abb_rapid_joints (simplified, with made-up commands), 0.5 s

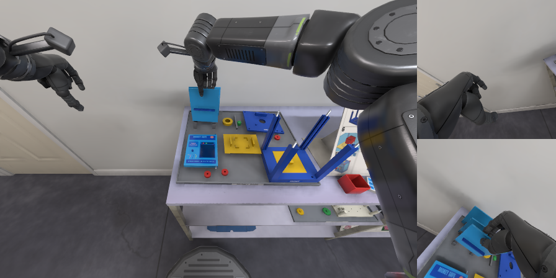R joints 127 2 -114 62 91 -64 63, 659 27 199, 3 0 -100, 100 -2 3, 0, tips 16 39 124, 21 54 126, 4 53 124, -12 52 121, -27 51 109. L joints 103 67 -58 119 59 -99 59, 500 347 274, 24 9 -97, -91 -33 -26, 40, tips 15 -9 125, 15 -85 125, 6 -44 74, -10 -40 66, -21 -39 59. Torso joints 188. Base. Head 0 38. Camera 157 2 470, 68 0 -73, 0 -100 0
T_ROB_R: MoveAbsJ [127.0,2.3,-114.3,62.5,91.1,-63.5,63.2], v10, fine, tool0;
T_ROB_R: g_MoveTo 0.0;
T_ROB_R: Set_thumb [15.8,39.3,124.1];
T_ROB_R: Set_index [21.4,53.7,125.5];
T_ROB_R: Set_middle [4.0,53.1,124.4];
T_ROB_R: Set_ring [-12.2,51.5,121.0];
T_ROB_R: Set_little [-27.0,50.8,108.7];
T_ROB_L: MoveAbsJ [102.7,67.0,-57.7,119.1,59.2,-99.3,59.2], v10, fine, tool0;
T_ROB_L: g_MoveTo 40.5;
T_ROB_L: Set_thumb [15.1,-8.7,124.5];
T_ROB_L: Set_index [15.1,-84.7,125.4];
T_ROB_L: Set_middle [6.5,-43.8,73.7];
T_ROB_L: Set_ring [-9.9,-40.0,66.2];
T_ROB_L: Set_little [-21.1,-39.0,59.5];
Set_torso [188.0];
Set_base [0.0,0.0,0.0];
Set_head [-0.1,38.0];

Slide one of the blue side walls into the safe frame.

T_ROB_R: MoveAbsJ [127.8,2.0,-113.0,60.8,92.0,-65.2,61.3], v40, fine, tool0;
T_ROB_R: Set_thumb [17.2,54.8,118.1];
T_ROB_R: Set_index [20.6,45.1,122.1];
T_ROB_R: Set_middle [4.2,49.8,122.7];
T_ROB_R: Set_ring [-12.4,50.0,120.9];
T_ROB_R: Set_little [-27.5,50.5,108.7];
T_ROB_L: MoveAbsJ [102.6,67.0,-57.7,119.1,59.2,-99.3,59.2], v10, fine, tool0;
T_ROB_L: g_MoveTo 40.4;
T_ROB_L: Set_thumb [15.1,-9.0,124.5];
T_ROB_L: Set_index [15.1,-84.0,125.4];
T_ROB_L: Set_middle [6.5,-43.8,73.8];
T_ROB_L: Set_ring [-10.0,-40.0,65.7];
T_ROB_L: Set_little [-20.9,-38.9,59.5];
Set_base [0.0,0.1,0.0];
